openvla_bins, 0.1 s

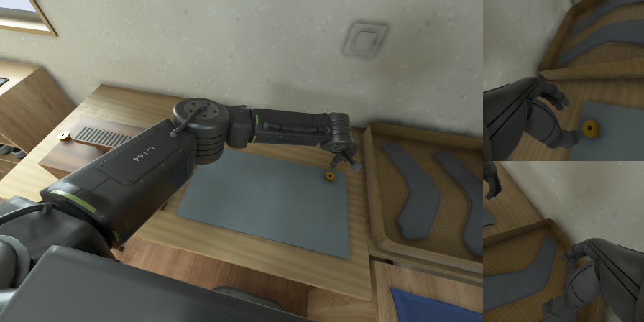R 573 37 470, 0 58 82, -1 -82 58, 68, tips 12 -1 105, 20 79 106, 5 80 105, -8 34 56, -18 33 50. L 291 3 644, 0 58 81, -82 47 -34, 40, tips 13 -13 104, 20 -66 106, 6 -66 105, -9 -34 55, -18 -33 50. Base. Head 14 54. Camera 1496, 0 -58 -81

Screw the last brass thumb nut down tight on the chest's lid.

128 128 128 128 128 128 214 128 128 128 128 128 128 128 128 128 128 128 128 128 128 128 128 132 134 128 128 128 127 128 128 128 128 128 128 128 128 128 128 128 128 128 128 128 128 128 128 128 128
